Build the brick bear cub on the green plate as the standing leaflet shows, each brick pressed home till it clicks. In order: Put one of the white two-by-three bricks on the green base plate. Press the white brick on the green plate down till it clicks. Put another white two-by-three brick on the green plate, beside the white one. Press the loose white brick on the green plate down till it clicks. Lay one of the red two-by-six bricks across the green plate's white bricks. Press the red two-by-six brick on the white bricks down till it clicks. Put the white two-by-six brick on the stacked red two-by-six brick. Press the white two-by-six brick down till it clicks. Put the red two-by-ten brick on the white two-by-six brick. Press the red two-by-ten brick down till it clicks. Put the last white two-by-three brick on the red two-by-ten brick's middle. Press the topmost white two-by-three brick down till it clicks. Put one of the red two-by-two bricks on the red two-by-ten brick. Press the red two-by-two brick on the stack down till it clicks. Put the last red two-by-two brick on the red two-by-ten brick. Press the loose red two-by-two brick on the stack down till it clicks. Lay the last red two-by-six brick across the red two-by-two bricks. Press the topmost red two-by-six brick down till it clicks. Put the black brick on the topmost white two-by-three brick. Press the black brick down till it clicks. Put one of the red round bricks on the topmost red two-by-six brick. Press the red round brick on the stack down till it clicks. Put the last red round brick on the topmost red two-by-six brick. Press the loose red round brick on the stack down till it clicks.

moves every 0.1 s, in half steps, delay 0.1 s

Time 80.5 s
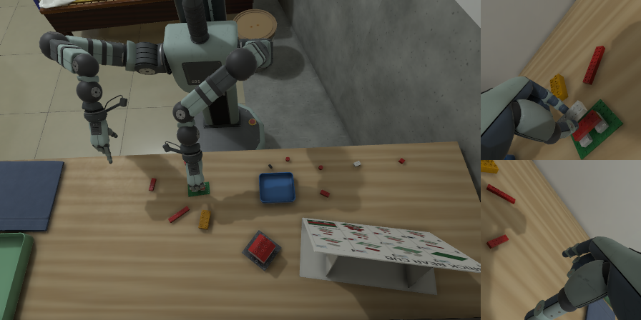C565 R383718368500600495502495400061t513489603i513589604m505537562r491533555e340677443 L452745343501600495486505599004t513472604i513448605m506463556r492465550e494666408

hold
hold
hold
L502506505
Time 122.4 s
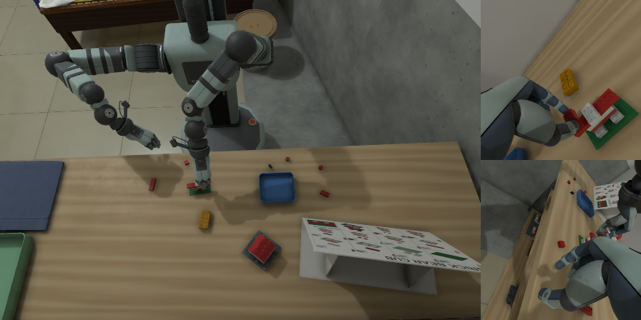C565 R407743384505600499594495466021t513516604i513563606m505537562r491534555e334694440 L458742346501600495487505599005t513473604i513448605m506463556r492465550e494658415

L497510505500498500500
L498508504
L497504501
L499502502
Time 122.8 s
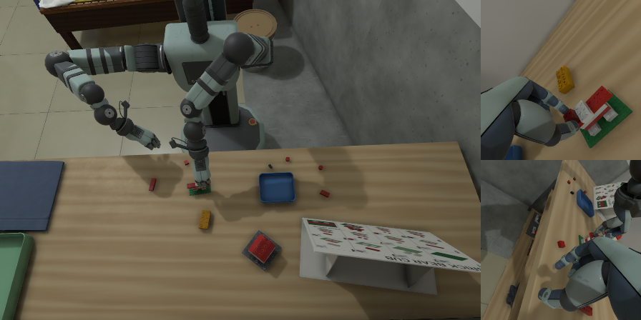C565 R407743384505600499594495466021t513516604i513563606m505537562r491534555e334694440 L457744346501600495486505599005t513473604i513448605m506463556r492465550e492659415

L501502503
L501502503
L501502503
hold
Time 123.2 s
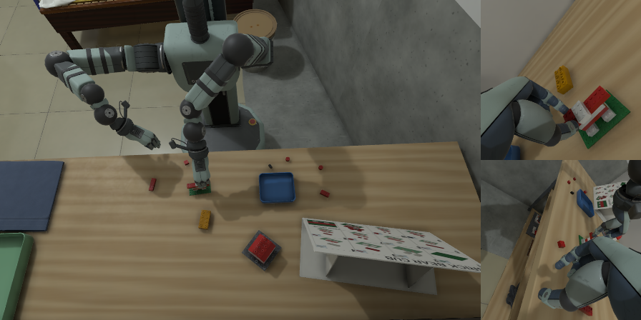C565 R407743384505600499594495466021t513516604i513563606m505537562r491534555e334694440 L457745346501600495486505599005t513473604i513448605m506463556r492465550e492660414

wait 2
Lt500497500
L502498501502500501500t500499500i500501500
Lt500501500i500499500
hold
L503494504t500501500i500499500
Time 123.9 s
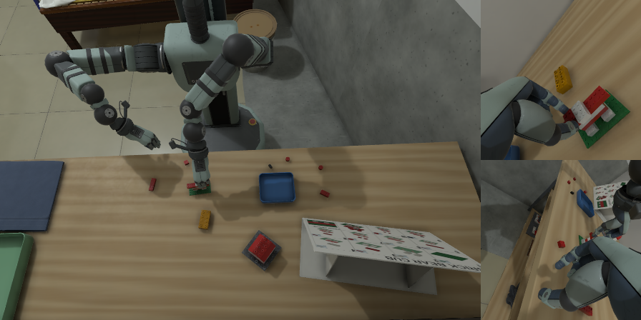C565 R407743384505600499594495466021t513516604i513563606m505537562r491534555e334694440 L457745346501600496486504599006t512474604i513447605m506463556r492465550e492660414

L502490501t500501500i500499500
L503484495505500504500t500503500i500497500
L505484485511500510500t500507500i500493500m500500502r500501502
L509490471512500512500t500508500i499492500r500501504
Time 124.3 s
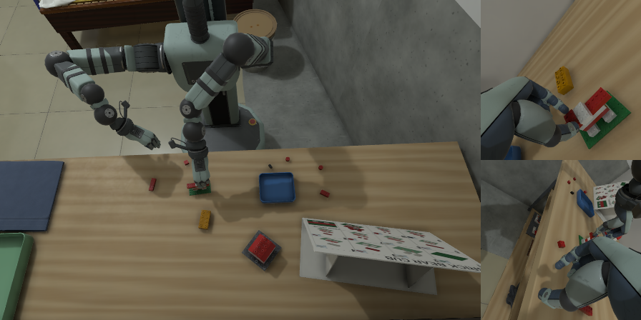C565 R407743384505600499594495466021t513516604i513563606m505537562r491534555e334694440 L456743346499600498486502599009t512476604i513445605m506463556r492465550e495659414

L509498462510500511500m500500505r500501504
L506500474i500497500m499500505r500500503
Lr500500502
Lt500501501
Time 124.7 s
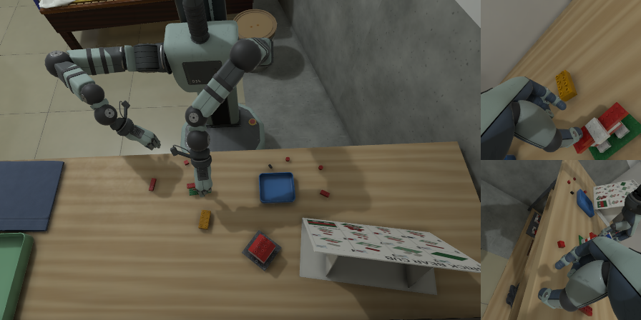C565 R407744384505600499594495466021t513516604i513563606m505537562r491534555e334694440 L458743339493600504486495599020t512483604i512438605m505463561r492466554e497662411

Lm500500501r500500501
hold
hold
L502502501
L501506503
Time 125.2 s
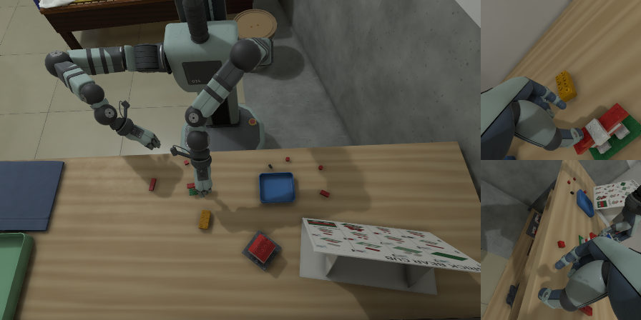C565 R407743384505600499594495466021t513516604i513563606m505537562r491534555e334694440 L458742340493600504486495599021t512484605i513438605m505464562r492466555e497662411

L502512505
L504518506
L504526506t501501500
L504530506
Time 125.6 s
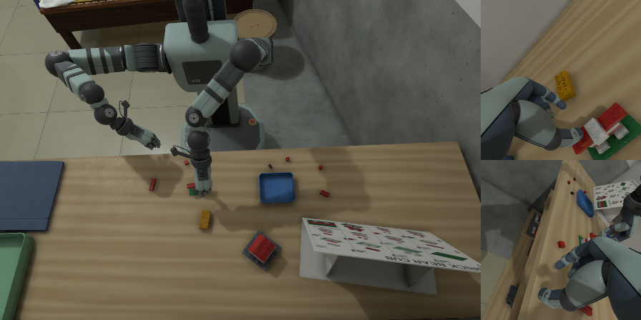C565 R407743384505600498594495466021t513516604i513563606m505537562r491534555e334694440 L458743340492600503486496599020t513483604i513438605m505464562r492466555e497662410

L505530507490500497500
L505528509480500495500
L503530508485500495500
Lt499503501
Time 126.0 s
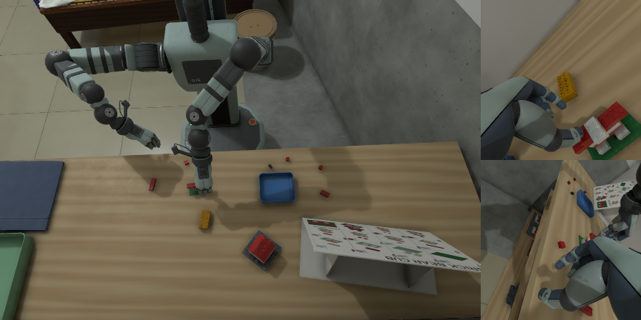C565 R407743384505600498594495466021t513516604i513563606m505537562r491534555e334694439 L458743340493600495485504599019t513482604i513438605m505464562r492466555e496661411

hold
hold
R512500494500508500500t500503500i500496499 L504522502
R523502489500516500500t500502500i500495499 L503514499t499504501
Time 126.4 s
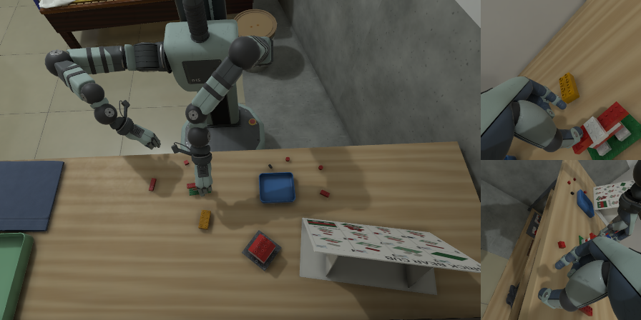C565 R407743384505600498594495466021t513516604i513563606m505537562r491534555e334694439 L458743340493600494485505599019t513482604i513438605m505464562r492466555e496661412

R541502484500526500500t500505500i500493499m500500498r500500498 L502506496t499505502
R553502481500534500500t500501500i500499500m500500501r500500501 L501500498
R562502481500542500500t500502500i500499500m500500501r500500501 L501494503t499502501
R566502479500544500500t500500501i500502500 L503490504
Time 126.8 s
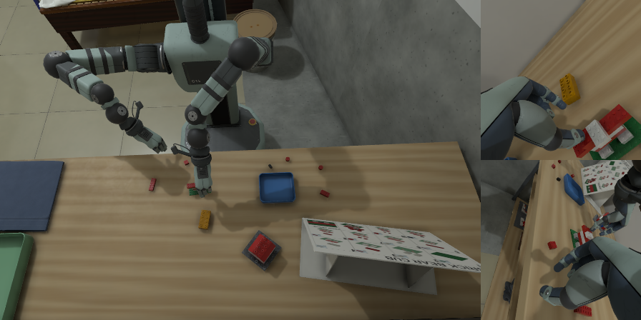C565 R416744380504600498585495447015t513520604i513557605m506536562r491534555e337690435 L458743339494600495485505599023t513486605i513438605m505464562r492466555e496661412

R566504479500544500500t500500501 L516484503t499500500
R563504479500544500500t500499500 L533484500498502499500t500498499
R557504483498538499500t500500499 L563492497499504497500
R549506486498532499500 L591500495500506496500
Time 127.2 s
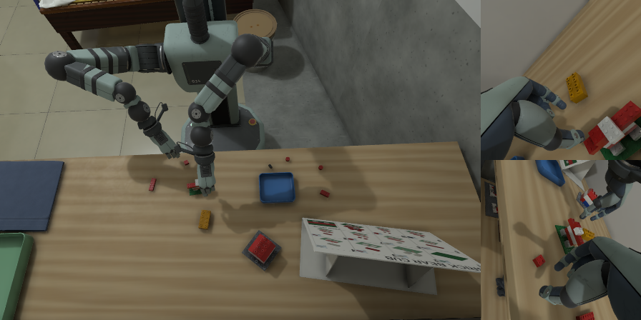C565 R430745375503600496561495421016t513519605i513559605m506537562r491534556e353675420 L464740339495600494487506599022t512485605i513438605m505464562r492466555e501658413

R537508489500524500500 L607504494500506496500
R524508492500518500500e541490471 L610506493502508496500
R512506497500510500500 L610508493502508496500
L607508494500508496500
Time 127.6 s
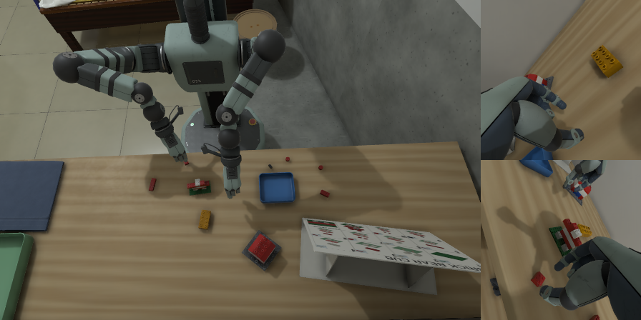C565 R436747372503600496550495413015t513520604i513559605m506537562r491534556e363672414 L488742338498600495493505600021t512485604i513438605m505464562r492466555e518657415

L596506495500506496500
L581504497500504496500e558512508
L563504497501504498500e547512505
L547504498501504498500e530508503
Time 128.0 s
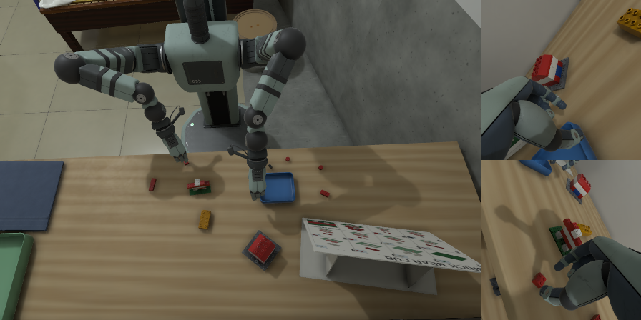C565 R436747373503600496550495413015t513520604i513559605m506537562r491534556e363672414 L505743337500600495497505600021t512485604i513438605m505464562r492466555e531659417

L524500501e513504500
L508498502
hold
hold
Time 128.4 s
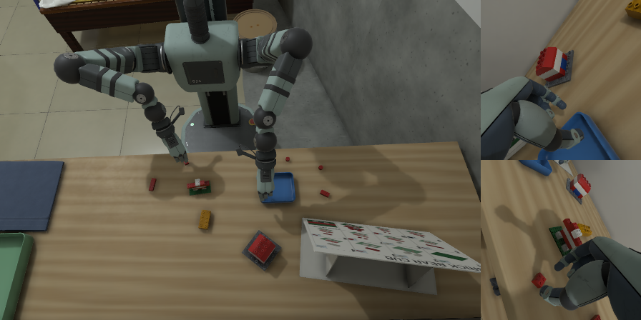C565 R436747372503600496550495413015t513520604i513559605m506537562r491534556e363672414 L509743336500600495498505600021t512485604i513438605m505464562r492466555e533659418

hold
hold
hold
L497500501
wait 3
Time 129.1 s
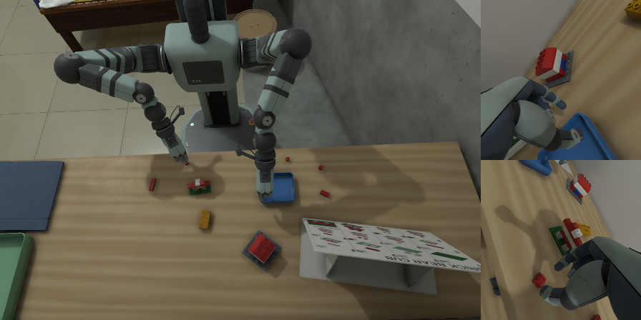C565 R436747372503600496550495413015t513520604i513559605m506537562r491534556e363672414 L508744336500600495498505600021t512485604i513438605m505464562r492466555e532659418

R501506498
R502514496500502500500
R501522494500504500500
R502526492500504500500
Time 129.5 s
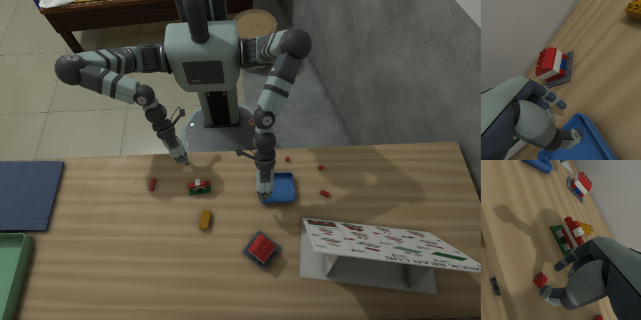C565 R436749372503600496549495413015t513520604i513559605m506537562r491534556e363672413 L508744336500600495498505600021t512485604i513438605m505464562r492466555e532659418

R502526496
R502522501
R501516503
R499510502
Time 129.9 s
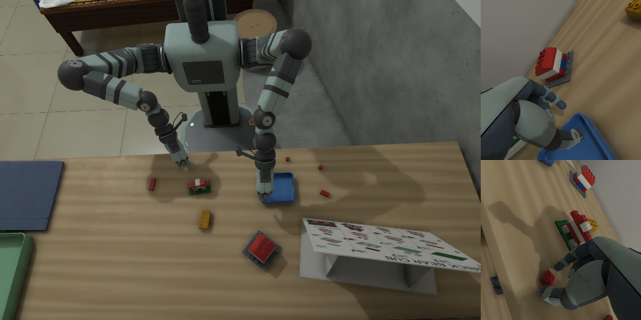C565 R436755371502600496548496412015t513520604i513559605m506537562r491534556e365675409 L508744336500600495498505600021t512485604i513438605m505464562r492466555e532659418

R499506502
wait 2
Rt500502500i500498500
R500498500i500499500
Rt500505499i500496499m500500498r500500498 L499498502
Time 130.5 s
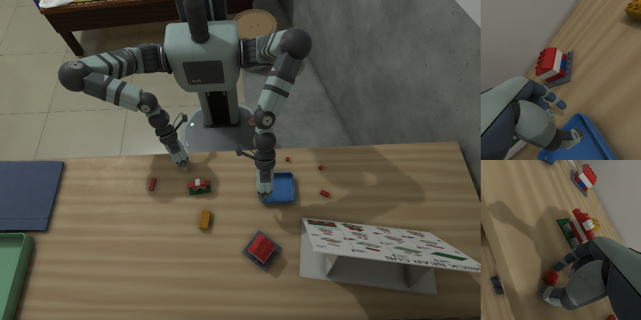C565 R436756371502600496548496412015t513520604i513558605m506537562r491534556e365675409 L508744336500600495498505600021t512485604i513438605m505464562r492466555e532659418

R502498501498500499500t500505499i500496499m500500497
R501498503r500500497
Rt500497501i500503501m500500502r500500501
Rt500500501i500500501
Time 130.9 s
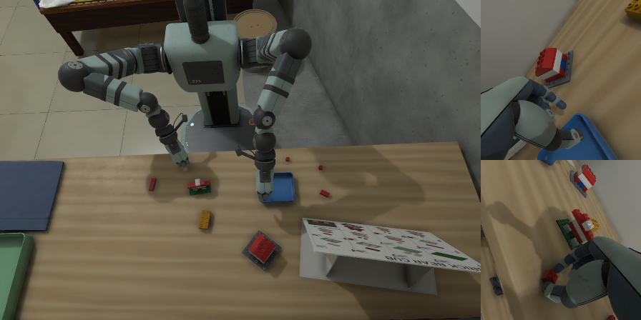C565 R436756370503600496548495412008t513525603i513554604m506537560r491534553e365675409 L508744336500600495498505600021t512485604i513438605m505464562r492466555e532659418

Rt500501501
Rt500504500i500497500
Rt500504500i500496500
Rt500504500
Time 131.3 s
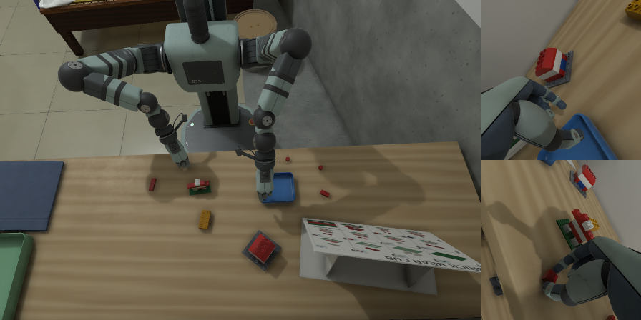C565 R436756370503600496548495412007t513525604i513554605m506537563r491534555e365675409 L508744336500600495498505600021t512485604i513438605m505464562r492466555e532659418

Ri500496500
Rt500501500i500499500
Rt500504498i500495498m500500498r500500498
Rm500500497
R499498502t501506499i501494499r500500498
R499484502m500500497r500500498
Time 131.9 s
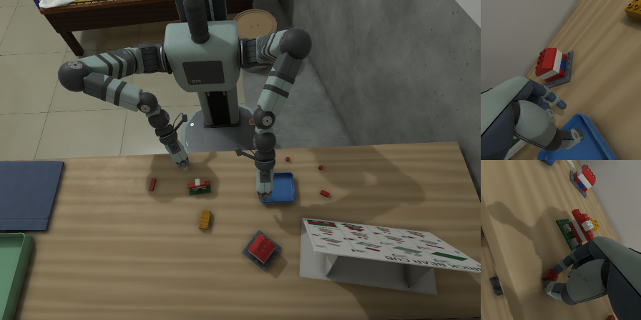C565 R436755370503600496548495412005t513527604i513552605m506537561r491534553e365675409 L508744336500600495498505600021t512485604i513438605m505464562r492466555e532659418

R502466496500502500500m500500497r500500498
R513454473500512500500t500506498r500500498
R525450448500522500500
R532452429499530502500m500500498r500501498
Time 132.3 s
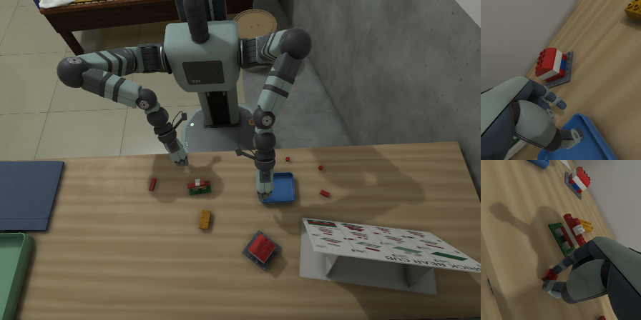C565 R437750368503600496544495411004t513527605i513552606m506537558r491534551e367672410 L508743336500600495498505600021t512485604i513438605m505464562r492466555e532659418

R536460422499532502500e577482475
R533468427500530500500
R527480440500526500500
R519492456498520499500
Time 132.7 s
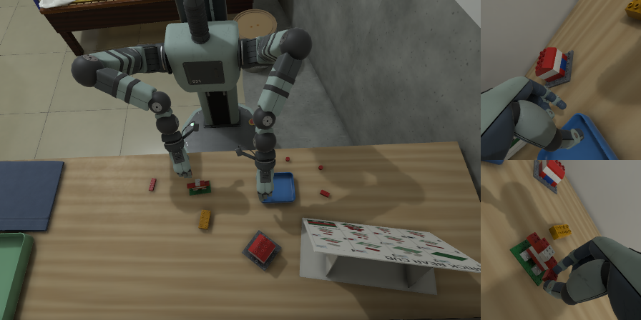C565 R444741352501600496524496403004t513528604i513552606m506537556r491535550e382667406 L508744336500600495498505600021t512485604i513438605m505464562r492466555e532659418

R511506472498514499500
R504508487
R500504496
hold
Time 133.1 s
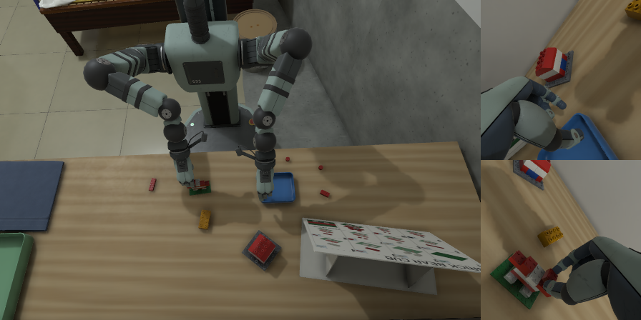C565 R447741345501600495513495401004t513528604i513552606m506537556r491535550e390668403 L508744336500600495498505600021t512485604i513438605m505464562r492466555e532659418

hold
R495500502499504502500
R490504502499506502500
R493510501500506500500
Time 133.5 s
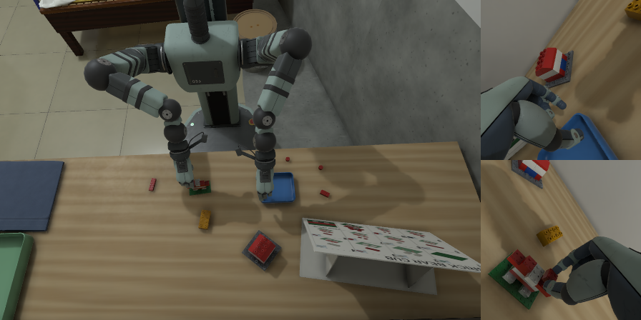C565 R446742345500600495511495401004t513528604i513552606m506537556r491535550e390668403 L508744336500600495498505600021t512485604i513438605m505464562r492466555e532659418

R498512504
R503510504
R503506504
hold
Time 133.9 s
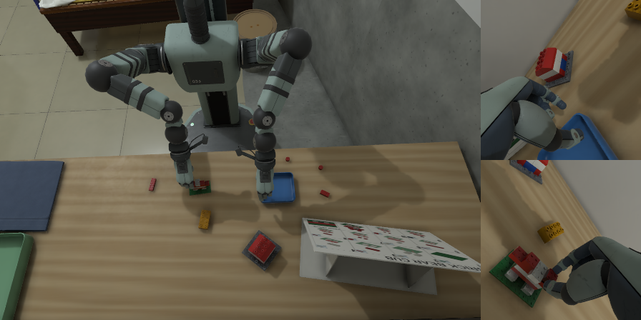C565 R446744345500600495510495401004t513528604i513552606m506537556r491535550e391669402 L508744336500600495498505600021t512485604i513438605m505464562r492466555e532659418

R501502503
hold
R499502502
hold
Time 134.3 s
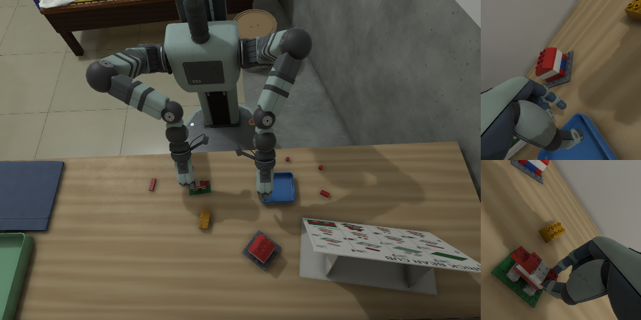C565 R447744345500600495510495401004t512528604i513552606m506537556r491535550e391669402 L508744336500600495498505600021t512485604i513438605m505464562r492466555e532659418

hold
Rt501505499
hold
Rt501504499i500496498
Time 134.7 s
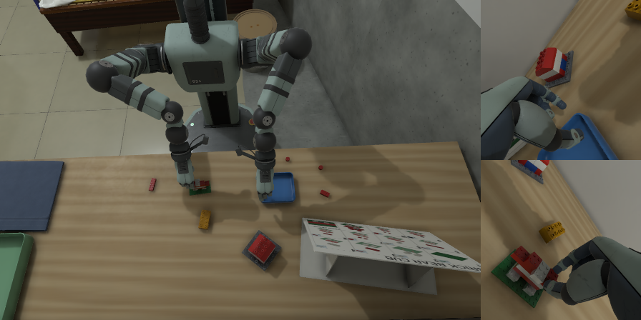C565 R447744345500600495510495401004t512527604i513552606m506537556r491535550e391669402 L508744336500600495498505600021t512485604i513438605m505464562r492466555e532659418

Rt500501500i500499500
R499498502t500500499i500501500
Rt500499500
R499496502i500501500
R499492502t500499500i500501500
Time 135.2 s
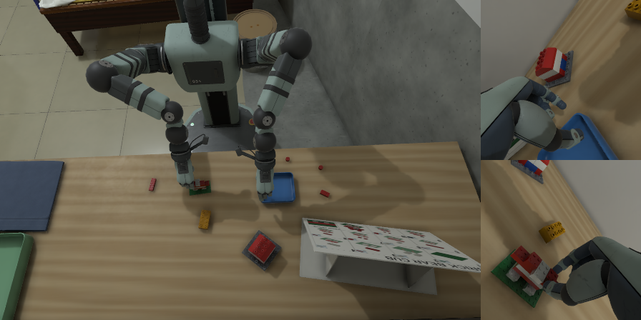C565 R447744345500600495510495401006t513526604i513553606m506537556r491535550e391669402 L508744336500600495498505600021t512485604i513438605m505464562r492466555e532659418

R500488500t500497500i500503500
R501486494506500496500t500493500i500507500m500500502r500499502
R500486487512500493500t500491500i500509500m500501503r500499504
R500492471515500492500m500500505r500499504
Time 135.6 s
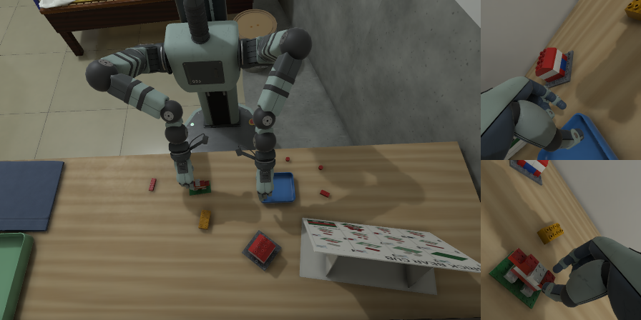C565 R447743344501600497510497401011t512523604i513556606m506537556r491535550e391668403 L508744336500600495498505600021t512485604i513438605m505464562r492466555e532659418

R504498464512498493500r500500504
R503500475m499499503
R502500492501500498500i499500500
Rm500500501
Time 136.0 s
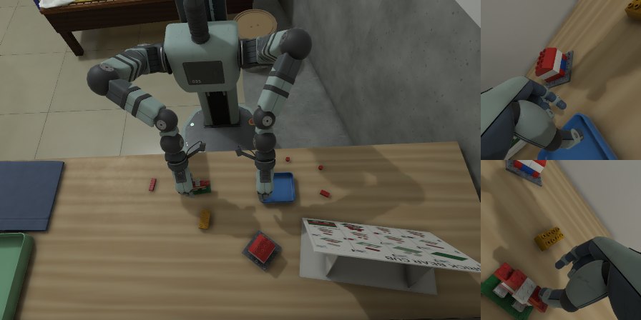C565 R447742338506600505510505401021t512517604i513563606m506537561r491534555e391671401 L508744336500600495498505600021t512485604i513438605m505464562r492466555e532659418

hold
R498498504t500501501i500497500
R497496512496500503500t500501500
R496494522491500505500t501505500i501493499m500500499r500500499
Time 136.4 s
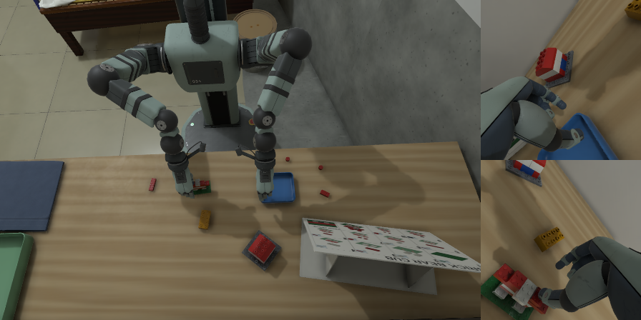C565 R448742338506600505510505401021t512516604i512563606m506536562r491534555e391671401 L508744336500600495498505600021t512485604i513438605m505464562r492466555e532659418

R495492529488498506500t500501500i500498500m500500501r500499500
R495492529488498507500t500502500i500497500
R496502522490500506500i500501500r500500501e500500500
R499512515494500504500e501508494
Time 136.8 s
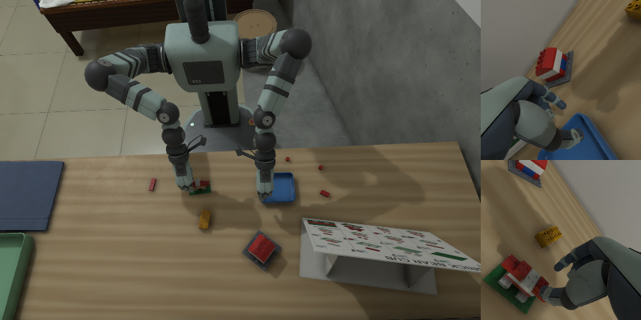C565 R447741343502600498511498401016t513519604i513559606m506536562r491533555e390668403 L508744336500600495498505600021t512485604i513438605m505464562r492466555e532659418

R498518508i500501500
R498516504
R499510502
hold
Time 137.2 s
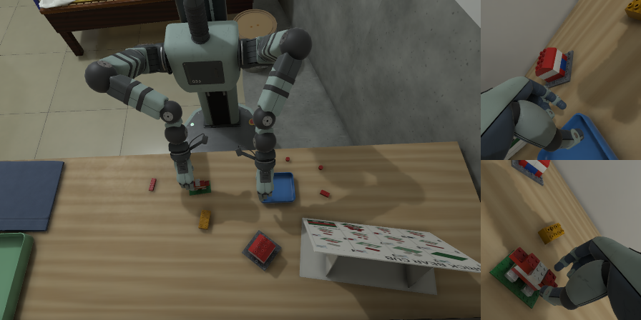C565 R447744345500600495511495401016t513519604i513559605m506536563r491534556e390669402 L508744336500600495498505600021t512485604i513438605m505464562r492466555e532659418

hold
Rt500501500i500498500
Rt500505500i500494500
Rt500508500
Rt500504500i500494500
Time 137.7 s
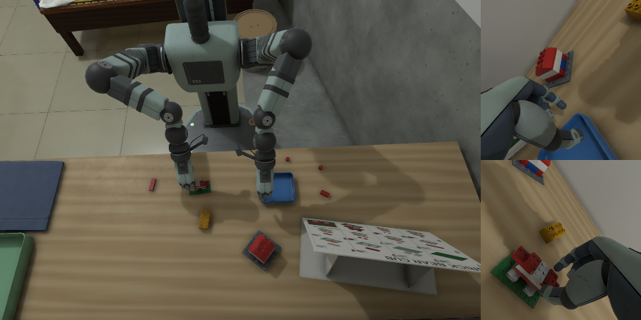C565 R447744345500600495511495401012t513522604i513556606m506536563r491534556e391669402 L508744336500600495498505600021t512485604i513438605m505464562r492466555e532659418

Rt500504500i500495500
Rt500504500i500496500
Rt500503499i500496498m500500499r500500499
Rt500505499i501494498m500500497r500500497
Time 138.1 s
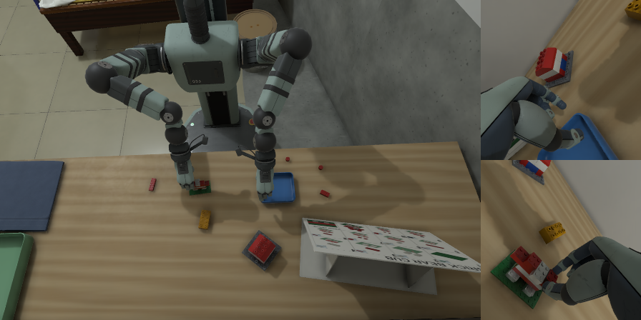C565 R447744345500600495511495401006t513526605i513552606m506536563r491534556e391669402 L508744336500600495498505600021t512485604i513438605m505464562r492466555e532659418

Rt500505498
R499498502500498500500t501507498i501493498m500500497
R501496503500496500500m500500497r500500498
R501498503r500500498
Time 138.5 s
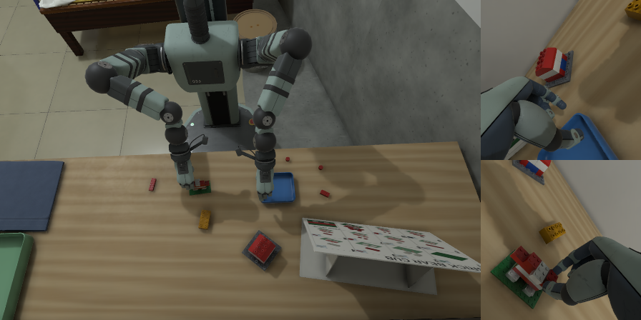C565 R447744345500600495512495401005t513526604i513551605m506537559r491534553e390669402 L508744336500600495498505600021t512485604i513438605m505464562r492466555e532659418

R499500502
R499502502m500500498r500501498
hold
hold
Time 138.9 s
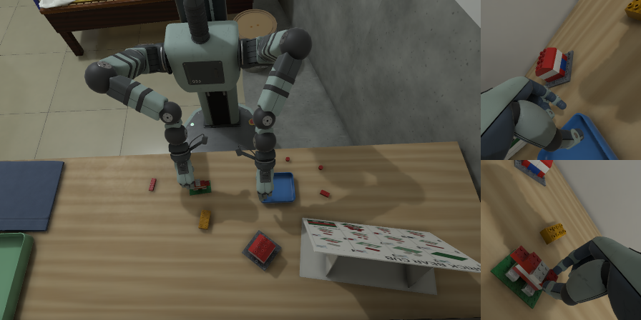C565 R447744345500600495513495401005t513526604i513551605m506537557r491534550e390670402 L508744336500600495498505600021t512485604i513438605m505464562r492466555e532659418

hold
R499496502
hold
R499496502500504500500
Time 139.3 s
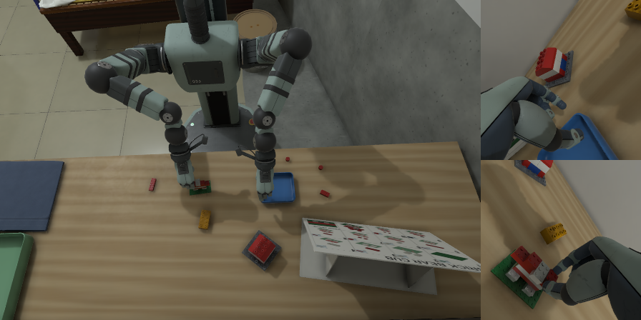C565 R447744345500600495513495401005t513526604i513551605m506537556r491535550e390669402 L508744336500600495498505600021t512485604i513438605m505464562r492466555e532659418

R500500504
R500502504500504500500
R499504502
R499502502
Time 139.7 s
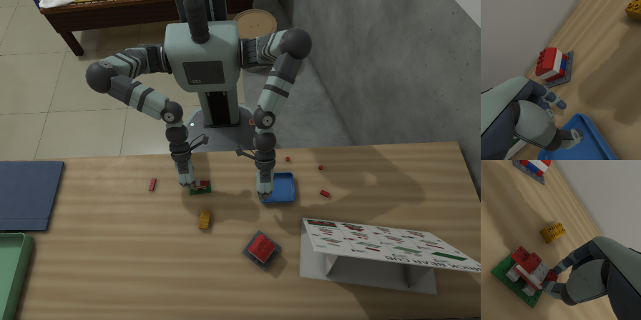C565 R447744345500600495510495401005t513526604i513551605m506537556r491535550e391669402 L508744336500600495498505600021t512485604i513438605m505464562r492466555e532659418

hold
hold
R499498502
R499496502
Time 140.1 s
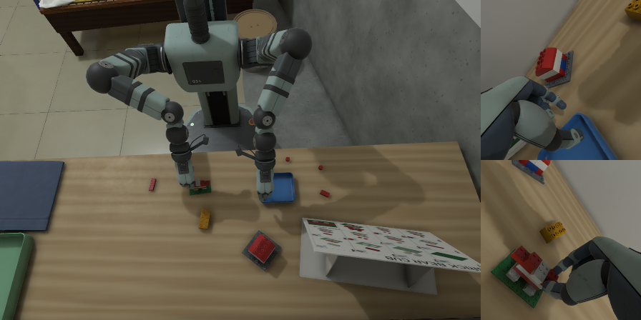C565 R447745345500600495510495401005t513526604i513550605m506537556r491535550e391669402 L508744336500600495498505600021t512485604i513438605m505464562r492466555e532659418

hold
hold
R499500502
R499502502
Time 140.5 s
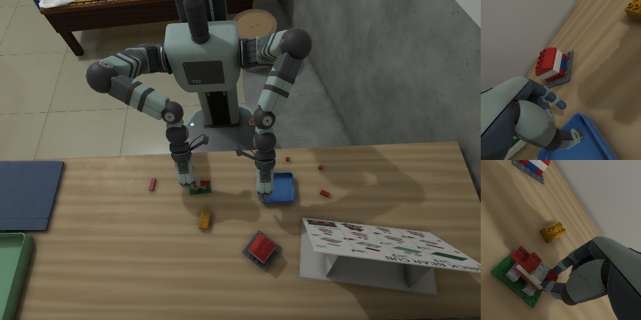C565 R447744345500600496510496401005t513526604i513550605m506537556r491535550e391669402 L508744336500600495498505600021t512485604i513438605m505464562r492466555e532659418

hold
hold
R499498502500502500500
R499496502
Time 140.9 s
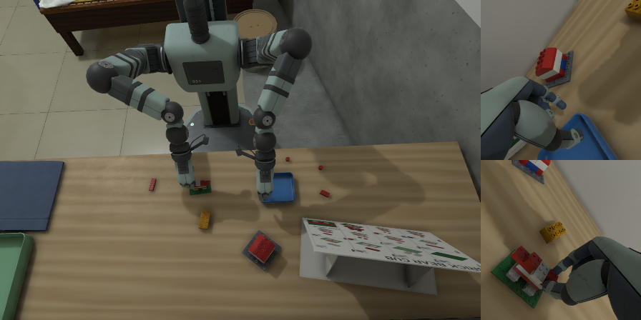C565 R447745345500600495510495401005t513526604i513550605m506537556r491535550e391669402 L508744336500600495498505600021t512485604i513438605m505464562r492466555e532659418

R500496500498506499500
R500498500498508499500
R499502502
R499504502500502500500
